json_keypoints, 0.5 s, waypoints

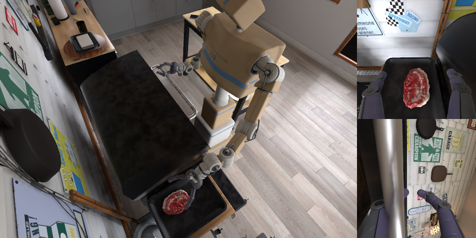R 352 -284 1195, 96 -1 29, -29 0 96, 17, tips 0 -25 147, 0 9 147. L 632 450 1085, 77 3 -64, 3 -100 0, 126, tips 0 75 146, 0 -74 147. Camera 764 653 2056, -30 -49 -82, -86 51 1
{"right": {"points": [237.0, -282.3, 1160.3, 357.2, -283.9, 1177.7, 346.3, -283.8, 1213.1], "thumb": [0.0, -24.6, 146.6], "index": [0.0, 9.1, 146.6]}, "left": {"points": [540.2, 446.6, 1162.0, 634.5, 376.7, 1084.7, 629.6, 522.8, 1084.9], "thumb": [0.0, 74.6, 146.0], "index": [0.0, -74.1, 146.5]}}

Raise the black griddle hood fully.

{"right": {"points": [311.6, -282.8, 1261.2, 427.3, -284.5, 1294.6, 420.2, -284.4, 1313.3], "thumb": [0.0, -2.3, 137.7], "index": [0.0, -19.2, 130.1]}, "left": {"points": [542.6, 447.1, 1160.8, 636.8, 377.2, 1083.5, 631.9, 523.2, 1083.5]}}
